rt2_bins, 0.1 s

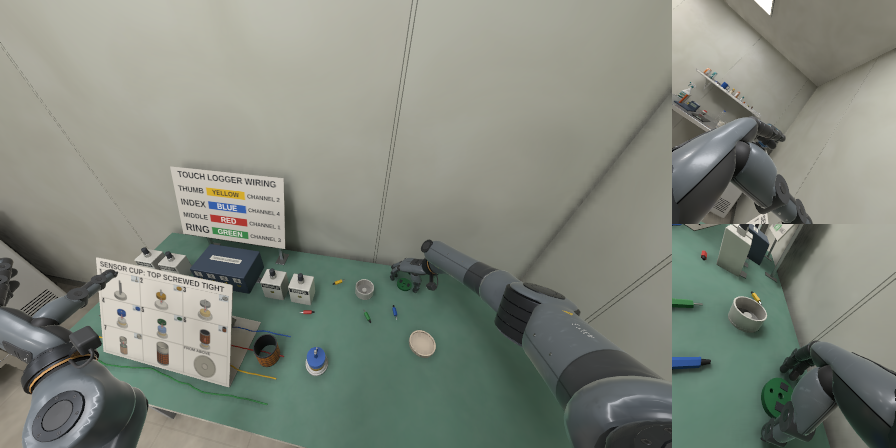R 648 -339 16, 2 0 -100, 77 64 2, 71, tips 17 2 124, 28 90 125, 6 90 125, -13 41 66. L 428 387 469, 99 12 -3, 10 -92 -38, 96, tips 17 13 122, 29 -106 123, 6 -107 125, -18 -107 121. Base. Camera 133 -11 777, 75 -10 -65, -13 -99 0

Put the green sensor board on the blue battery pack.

0 128 128 128 128 128 128 117 128 128 128 128 128 128 128 128 128 128 128 128 128 128 128 128 128 128 0 128 128 128 128 128 128 128 128 128 128 128 128 128 128 128
